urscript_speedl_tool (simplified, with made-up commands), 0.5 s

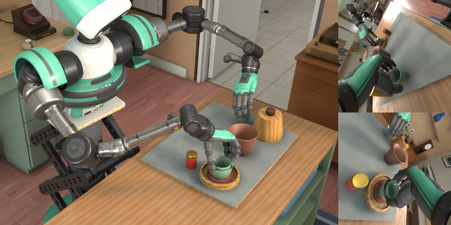R 187 924 1134, 22 96 -17, 72 -4 69, 55, tips 14 7 124, 21 76 125, 4 77 125, -12 70 122, -28 72 109. L 299 940 1443, 21 96 -18, 54 4 84, 61, tips 15 -10 125, 21 -85 125, 4 -86 125, -12 -84 122, -27 -85 110. Base. Camera 1877, 2 55 83, 100 -3 0

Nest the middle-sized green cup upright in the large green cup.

right: speedl(in_tool([0.000, 0.000, 0.000, 0.00, 0.00, 0.00]), a=5)
right: rq_move(86)
right: set_thumb([0.000, -0.027, 0.000])
right: set_index([0.000, 0.022, 0.001])
right: set_middle([0.000, 0.020, 0.001])
right: set_ring([0.000, 0.012, 0.000])
right: set_little([0.000, 0.012, 0.000])
left: speedl(in_tool([0.000, 0.000, 0.000, 0.00, 0.00, 0.00]), a=5)
left: rq_move(136)
left: set_thumb([0.000, -0.011, 0.000])
left: set_index([0.000, 0.016, 0.000])
left: set_middle([0.000, 0.016, 0.000])
left: set_ring([0.000, 0.014, 0.000])
left: set_little([0.000, 0.012, 0.001])
set_base([0.000, 0.000, 0.000])
